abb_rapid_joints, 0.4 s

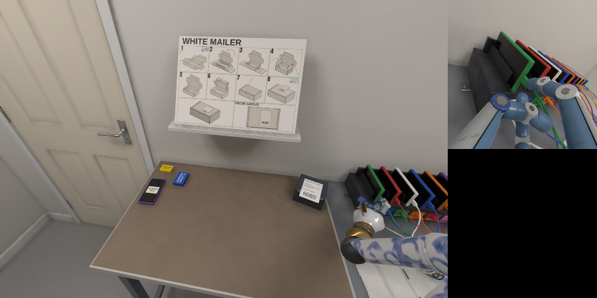R joints 59 60 36 119 -4 -81 59, 601 -317 110, 82 -57 0, -57 -82 1, 24, tips 0 28 102, 14 8 146, -14 8 147. Torso joints 530. Base. Camera 26 166 720, 79 13 -60, 17 -99 0
MoveAbsJ [59.3,60.3,36.1,118.8,-4.1,-81.4,59.3], vmax, fine, tool0;
g_MoveTo 23.8;
Set_thumb [0.0,28.1,102.5];
Set_index [13.8,8.0,146.3];
Set_middle [-13.6,7.8,146.5];
Set_torso [530.3];
Set_base [0.0,0.0,0.0];

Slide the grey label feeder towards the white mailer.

MoveAbsJ [58.4,57.7,41.5,125.1,6.5,-84.2,58.3], vmax, fine, tool0;
g_MoveTo 24.2;
Set_thumb [0.0,28.8,102.2];
Set_index [13.8,7.9,146.3];
Set_middle [-13.6,7.6,146.5];
Set_base [0.3,0.0,0.0];
